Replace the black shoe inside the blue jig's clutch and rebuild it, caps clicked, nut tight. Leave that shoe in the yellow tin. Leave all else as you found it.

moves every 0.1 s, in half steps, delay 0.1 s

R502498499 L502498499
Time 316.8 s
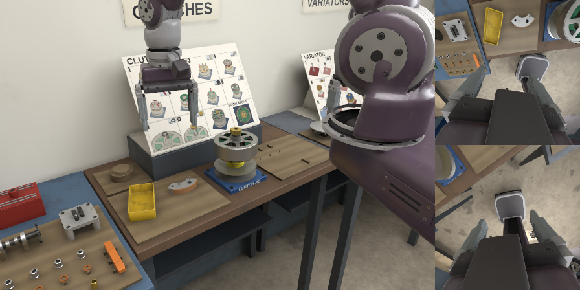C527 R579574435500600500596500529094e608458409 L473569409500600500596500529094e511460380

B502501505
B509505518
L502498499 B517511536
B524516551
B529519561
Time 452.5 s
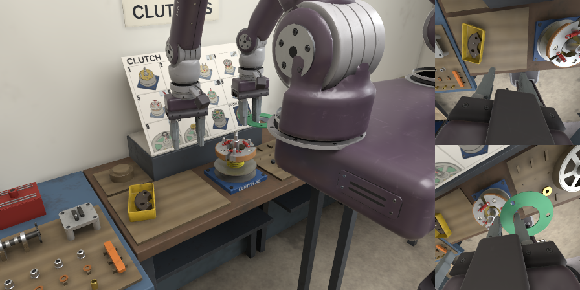C527 R518591466500600500593500538029e555480440 L478590427500600501593500536052e499473397

R434492459 L441486452498470501500
R452504469 L457488462498478501500
R470520480 L472490476498486501500
R488536491 L486494488498492501500
R498544497
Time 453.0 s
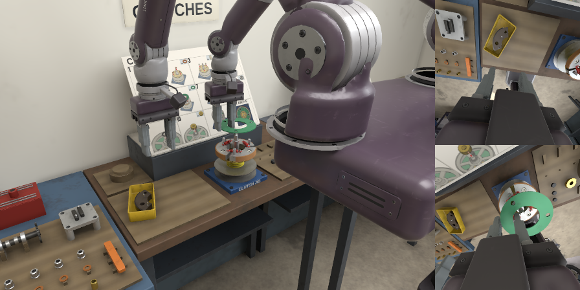C527 R502591456501600500593499538029e547486434 L463587416500600500582500557052e491472389

R502542499
R503532500
R504518499
hold
hold
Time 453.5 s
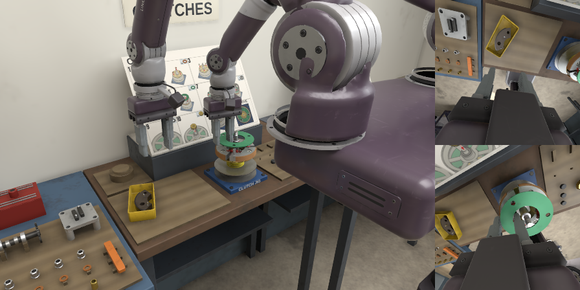C527 R501601456500600500593500538029e544493435 L463587415500600499581501558052e491472389

hold
R503498500
hold
R504498502 L506498501
hold
R506498501
hold
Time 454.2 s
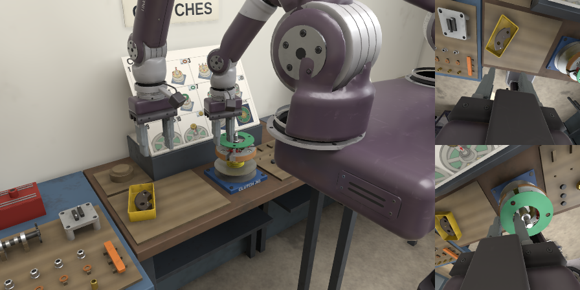C527 R501601456500600500593500538029e544494435 L463587416500600499581501558052e491472389

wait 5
R502498499
R502502499
R502506499
R502506499
R502504499
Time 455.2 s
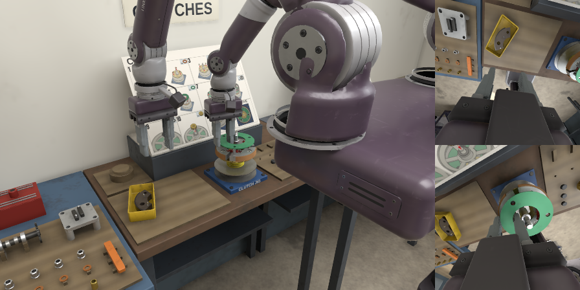C527 R501602456500600500593500538029e544494435 L463587416500600499581501558052e491472389

R503502500
R504500499
hold
hold
hold
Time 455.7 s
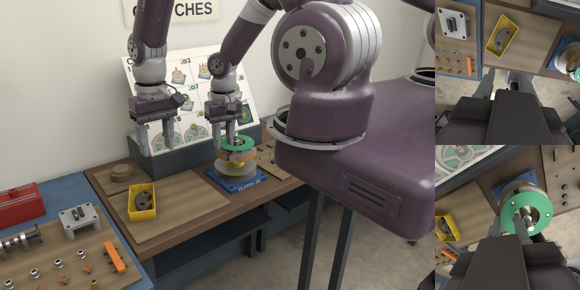C527 R501604456500600500593500538029e544495435 L463587416500600499581501558052e491472389

R503500500
R503506500
R503508500
R502506499
hold
hold
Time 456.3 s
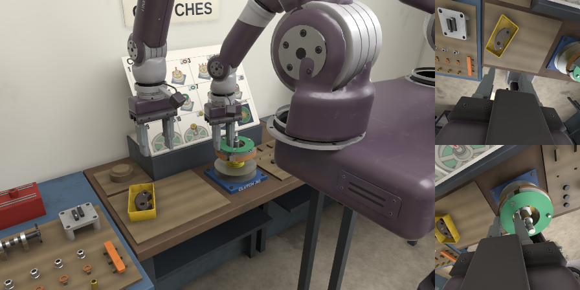C527 R501605456500600500593500538029e543497435 L463587416500600499581501558052e491472389

hold
R504500499500500500510
R504498499500500500506
hold
R503494500
R503486500
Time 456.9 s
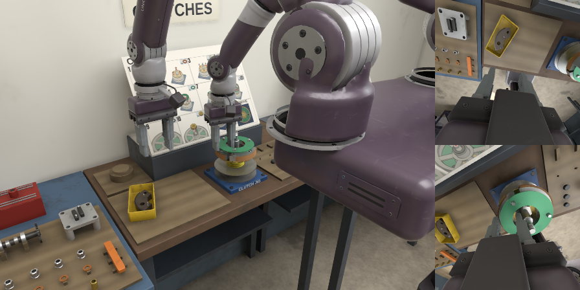C527 R501605456500600500593500538035e543497435 L463587416500600499581501558052e491472389

R503474500
R502458499
R502444499
R508444501
R519454506500498500493
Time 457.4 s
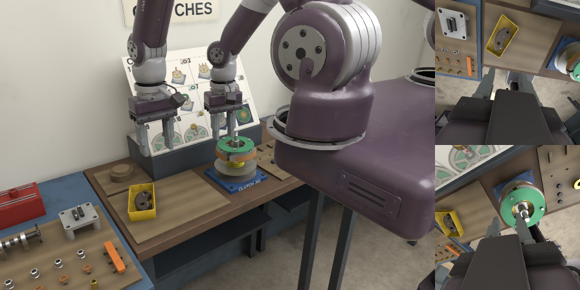C527 R501595456500600500593500538035e545490434 L463587416500600499581501558052e491472389

R540472513500496500500
R558488521500494500500
R579498529500492500500
R591506532500490500500
R596518531500490500500
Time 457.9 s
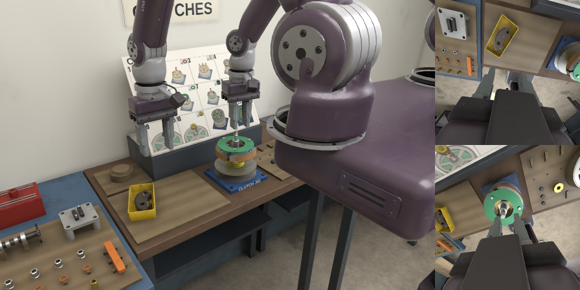C527 R515591461499600500590500543028e553481437 L463587416500600499581501558052e491472389

R594532532499488498500
R584548529499488498500
R575562527502490499500
R561576522502490499500
R549584516502490499500
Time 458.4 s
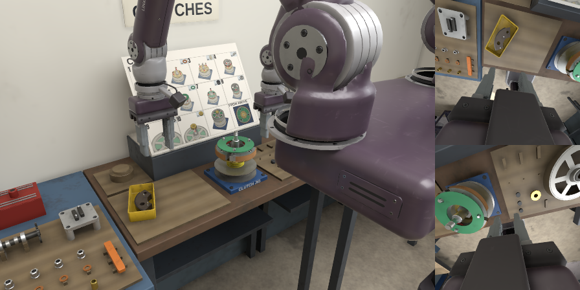C527 R538603469500600500586500552028e561483446 L463587416500600499581501558052e491472389

R540578510500490500500
R530562507501492502500
R522542506
R512526503502496499500
R506510501
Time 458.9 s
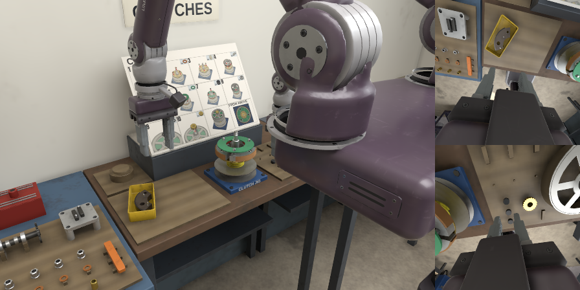C527 R546621472500600500582500558028e562498454 L463587416500600499581501558052e491472389

hold
R502498499
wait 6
R500498500
hold
hold
